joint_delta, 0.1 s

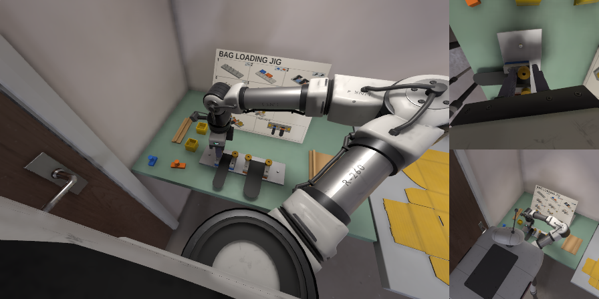R joints 44 112 -94 130 -75 73 165, 583 136 878, 0 1 -100, 99 13 0, 33. Torso joints 587. Base. Camera 241 20 1370, 57 16 -81, 27 -96 0

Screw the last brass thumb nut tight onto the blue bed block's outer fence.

R500497501500499503476505 B500500500
